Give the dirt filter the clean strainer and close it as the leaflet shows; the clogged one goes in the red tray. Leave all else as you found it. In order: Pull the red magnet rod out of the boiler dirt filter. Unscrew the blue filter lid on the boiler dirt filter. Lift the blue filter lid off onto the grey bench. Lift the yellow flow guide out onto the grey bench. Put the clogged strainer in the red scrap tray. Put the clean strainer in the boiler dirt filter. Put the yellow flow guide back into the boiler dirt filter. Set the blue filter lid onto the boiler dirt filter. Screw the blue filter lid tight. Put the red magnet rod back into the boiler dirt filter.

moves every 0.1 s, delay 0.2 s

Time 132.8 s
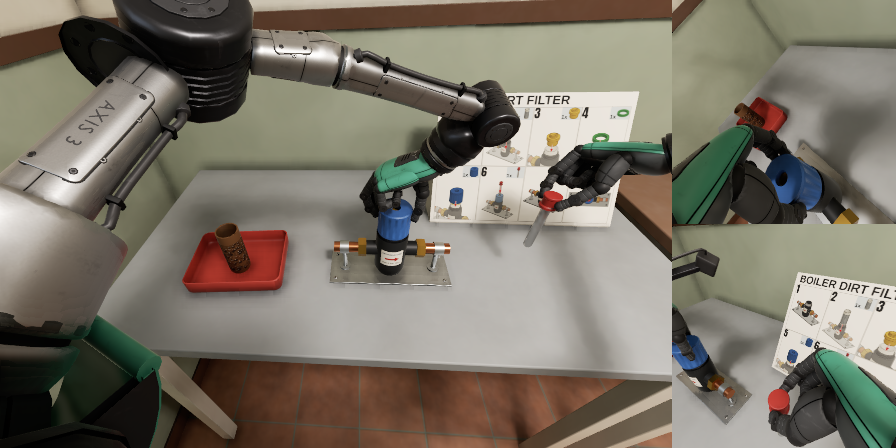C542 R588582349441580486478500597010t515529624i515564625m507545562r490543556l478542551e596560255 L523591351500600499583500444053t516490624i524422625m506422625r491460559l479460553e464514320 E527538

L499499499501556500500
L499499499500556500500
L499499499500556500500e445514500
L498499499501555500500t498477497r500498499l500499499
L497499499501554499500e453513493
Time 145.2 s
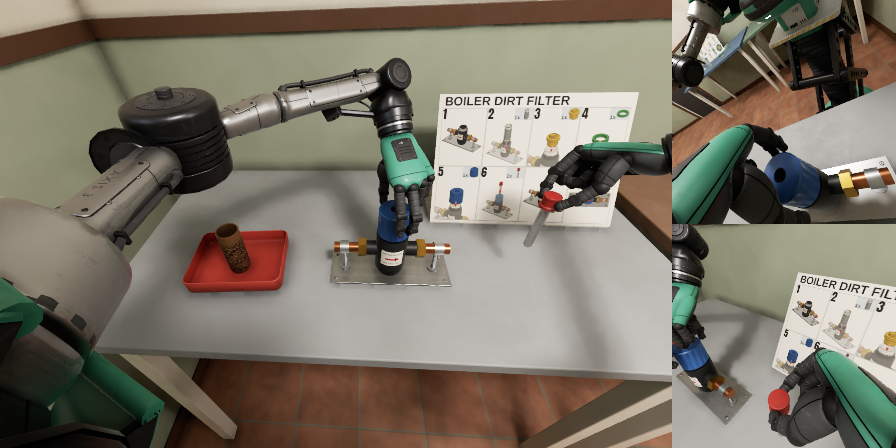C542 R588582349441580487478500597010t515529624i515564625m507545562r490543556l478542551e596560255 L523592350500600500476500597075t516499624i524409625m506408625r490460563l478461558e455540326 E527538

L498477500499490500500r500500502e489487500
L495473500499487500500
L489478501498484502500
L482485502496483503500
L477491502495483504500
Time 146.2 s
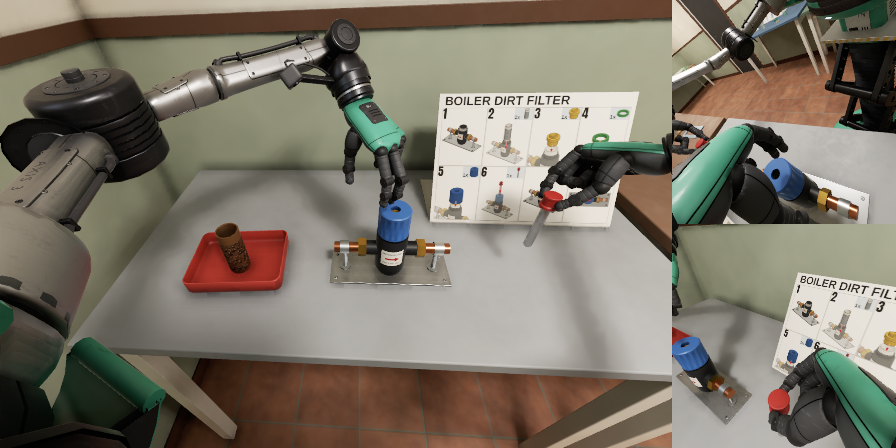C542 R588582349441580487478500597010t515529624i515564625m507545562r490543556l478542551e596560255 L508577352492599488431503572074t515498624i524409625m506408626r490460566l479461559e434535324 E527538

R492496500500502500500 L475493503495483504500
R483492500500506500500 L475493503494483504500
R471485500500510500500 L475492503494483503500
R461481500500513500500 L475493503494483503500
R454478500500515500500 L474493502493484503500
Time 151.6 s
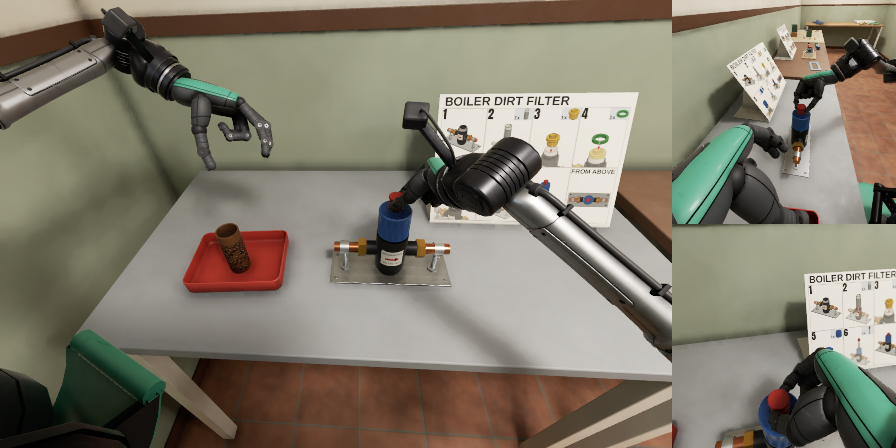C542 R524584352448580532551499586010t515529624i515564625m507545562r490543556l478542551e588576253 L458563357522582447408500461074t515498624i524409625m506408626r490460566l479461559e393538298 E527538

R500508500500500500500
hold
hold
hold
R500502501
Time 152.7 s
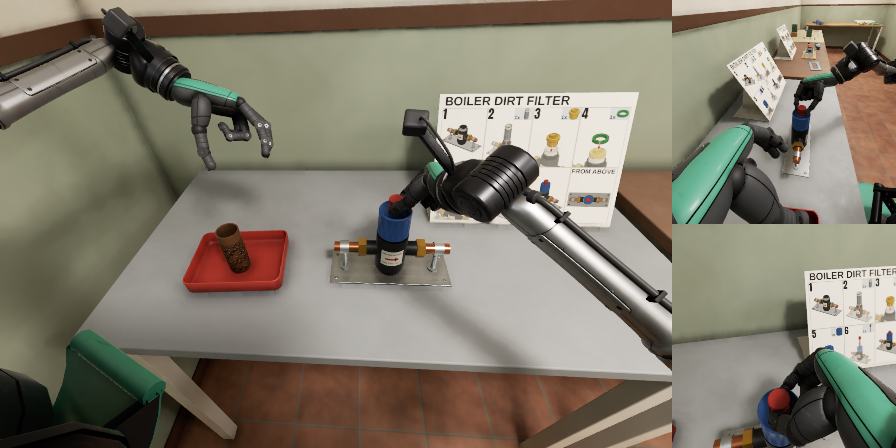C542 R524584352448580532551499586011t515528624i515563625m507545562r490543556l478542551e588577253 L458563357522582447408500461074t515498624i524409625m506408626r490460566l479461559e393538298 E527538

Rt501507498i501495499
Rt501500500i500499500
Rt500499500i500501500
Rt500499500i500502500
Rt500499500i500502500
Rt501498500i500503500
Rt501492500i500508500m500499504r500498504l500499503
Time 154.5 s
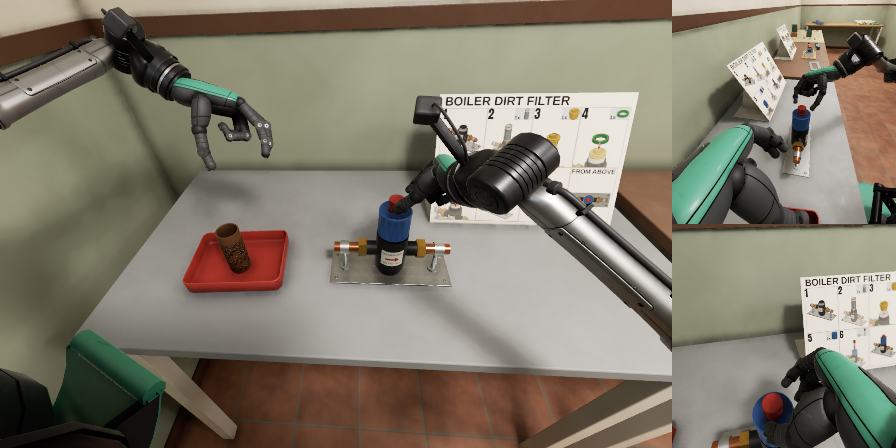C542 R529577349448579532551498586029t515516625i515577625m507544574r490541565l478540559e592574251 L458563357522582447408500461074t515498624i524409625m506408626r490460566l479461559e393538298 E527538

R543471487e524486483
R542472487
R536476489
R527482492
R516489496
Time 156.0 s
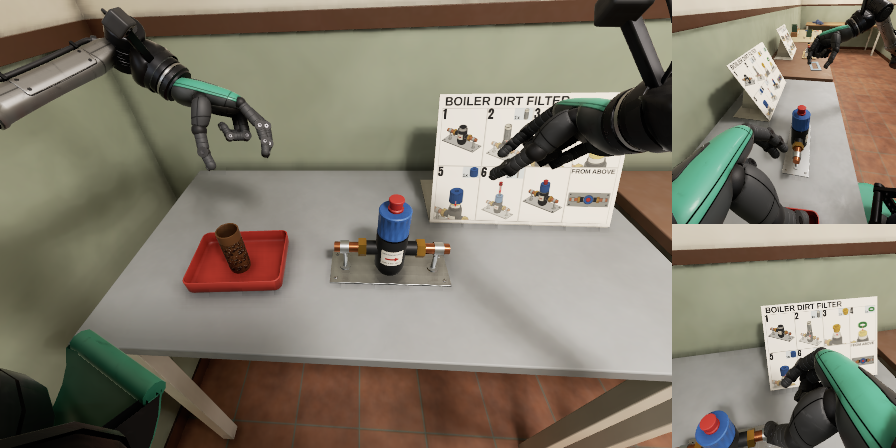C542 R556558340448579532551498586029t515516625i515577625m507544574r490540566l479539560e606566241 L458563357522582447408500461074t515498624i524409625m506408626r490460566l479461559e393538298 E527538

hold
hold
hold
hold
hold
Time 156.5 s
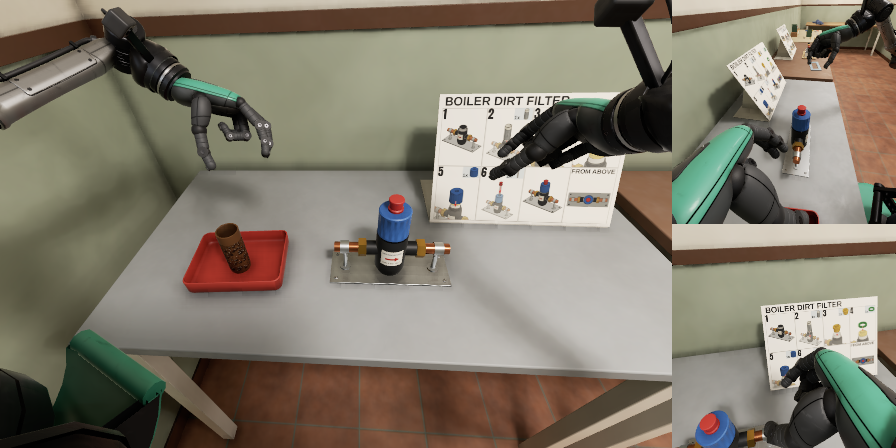C542 R556558340448579532551498586029t515516625i515577625m507544574r490540566l479539560e606566241 L458563357522582447408500461074t515498624i524409625m506408626r490460566l479461559e393538298 E527538

done
